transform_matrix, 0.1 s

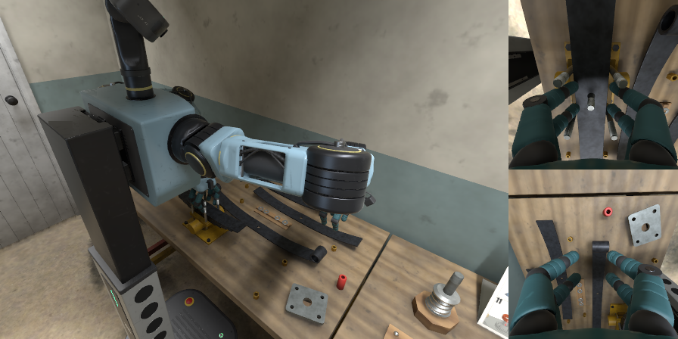R 362 -432 208, 0 0 -100, -100 0 0, 38, tips 19 -27 131, 19 27 131, -19 27 131, -19 -27 131. L 216 5 113, 0 0 -100, 100 1 0, 42, tips 18 30 131, 19 -28 131, -19 -28 131, -19 29 131. Base. Camera -244 -630 740, 64 56 -52, 66 -75 2
right matrix: -0.003 -1.000 0.002 0.362 -1.000 0.003 -0.002 -0.432 0.002 -0.002 -1.000 0.208; gripper: 0.038; thumb: 0.019 -0.027 0.131; index: 0.019 0.027 0.131; middle: -0.019 0.027 0.131; ring: -0.019 -0.027 0.131
left matrix: -0.008 1.000 -0.003 0.216 1.000 0.008 0.003 0.005 0.003 -0.003 -1.000 0.113; gripper: 0.042; thumb: 0.018 0.030 0.131; index: 0.019 -0.028 0.131; middle: -0.019 -0.028 0.131; ring: -0.019 0.029 0.131
base: 0.000 0.000 0.000

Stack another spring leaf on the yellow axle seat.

right matrix: -0.003 -1.000 0.003 0.362 -1.000 0.003 -0.002 -0.432 0.002 -0.003 -1.000 0.208
left matrix: -0.007 1.000 -0.002 0.217 1.000 0.007 0.004 0.005 0.004 -0.002 -1.000 0.132; gripper: 0.040; thumb: 0.018 0.026 0.131; index: 0.019 -0.025 0.131; middle: -0.019 -0.025 0.131; ring: -0.019 0.025 0.131
